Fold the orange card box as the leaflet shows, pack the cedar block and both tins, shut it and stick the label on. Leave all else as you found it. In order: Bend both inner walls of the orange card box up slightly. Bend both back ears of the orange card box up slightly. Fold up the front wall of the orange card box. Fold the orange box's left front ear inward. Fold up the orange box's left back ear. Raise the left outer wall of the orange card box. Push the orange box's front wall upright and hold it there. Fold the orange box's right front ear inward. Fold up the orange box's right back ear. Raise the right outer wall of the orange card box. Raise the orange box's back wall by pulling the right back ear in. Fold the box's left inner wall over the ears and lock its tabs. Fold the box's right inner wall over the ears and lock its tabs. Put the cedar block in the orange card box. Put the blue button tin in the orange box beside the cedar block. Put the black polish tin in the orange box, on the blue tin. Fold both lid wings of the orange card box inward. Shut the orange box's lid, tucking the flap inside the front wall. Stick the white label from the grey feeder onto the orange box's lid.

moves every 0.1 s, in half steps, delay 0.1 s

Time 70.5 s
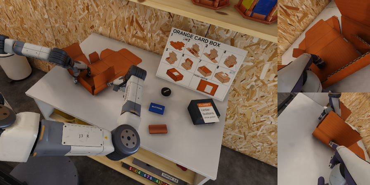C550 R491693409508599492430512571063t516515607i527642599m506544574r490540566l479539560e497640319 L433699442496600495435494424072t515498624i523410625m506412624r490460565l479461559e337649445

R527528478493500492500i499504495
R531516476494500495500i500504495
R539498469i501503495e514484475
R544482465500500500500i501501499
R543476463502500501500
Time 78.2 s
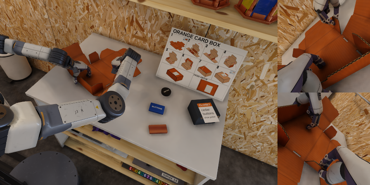C550 R486691449512598513427500569000t515538624i524552626m507551624r490540562l479539556e483637351 L433699442496600495435494424072t515498624i523410625m506412624r490460565l479461559e337649445

Rr500500497l500500498
hold
Rr500501497l500500498
R502500501e507494498
R495492496501500498500
R488482489504500495500r500501498l500501498
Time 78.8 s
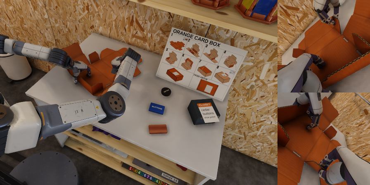C550 R486691449512598513427500569000t516538624i524551626m507551625r490541558l479540553e484636350 L433699442496600495435494424072t515498624i523410625m506412624r490460565l479461559e337649445

R483480482506500495500
R477480480508500493500 L494526498
R473484479509500492500r499501499l500501499
R470486477510500490500
R470494477514500488500
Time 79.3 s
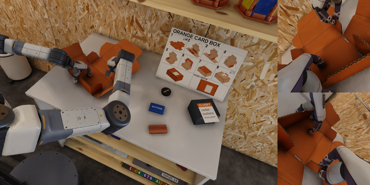C550 R481687445518596519427500569000t516538624i524551626m507551624r490542556l478541551e488639340 L433699442497600495435494425070t515498624i524412625m506413624r490460565l479461559e337649445

R469504474516500485500
R469514474519500482500
R469522474521498478500
R469532474520498480500
R471538475516500482500
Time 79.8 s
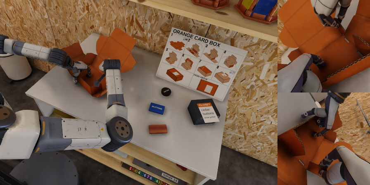C550 R473686438535586538427500569000t514537624i524550626m507550624r490542556l478542551e490646325 L433699442497600495434494425071t515498624i524412625m506413624r490460565l479461559e337649445

R474544478512500487500i498491496m499495498r500501500
R476548482511500488500
R485544486511500486500t505518493
R493538492514500481500
R498528499517500480500
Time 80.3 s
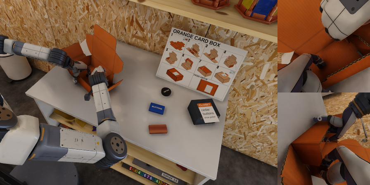C550 R467691434545574549427499569000t514538623i525551626m506550624r490543556l478542551e486654317 L433699442497600495435494425071t515498624i524411625m506413624r490460565l479461559e337649445

R500526500517500480500
R503524502518500479500
R503522502520500480500
R505522504521500478500t505518494i496489496
R505520504520500477500
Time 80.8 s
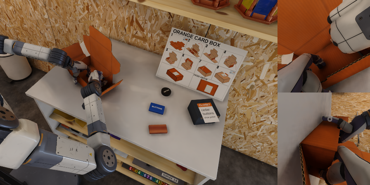C550 R466692433558551563427498568000t514538623i525551626m506551625r490543556l478542551e475665308 L433699442497600495435494425071t515498624i524411625m506413624r490460565l479461559e337649445

R505520504512500484500
R508518503503502492500
hold
R508518503500500497500
hold
